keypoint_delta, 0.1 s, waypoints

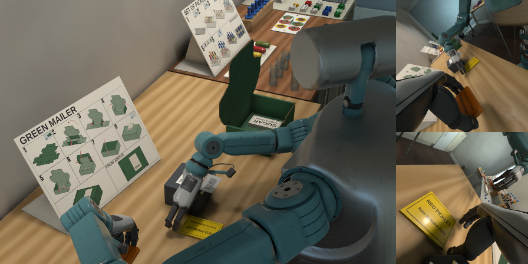R -55 1037 1127, -24 97 9, -45 -3 -89, 59, tips 15 10 124, 21 84 126, 4 83 126. L -176 929 888, 0 100 0, -36 0 -93, 65, tips 15 -5 124, 21 -86 125, 4 -86 126. Base. Camera 1912, 0 55 83, 100 0 0

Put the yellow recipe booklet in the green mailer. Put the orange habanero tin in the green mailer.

R504488497524503525500505467t500485500i500515500m500515500 L499500500506500513495500487t501488500i500508500m500503499 B499500500
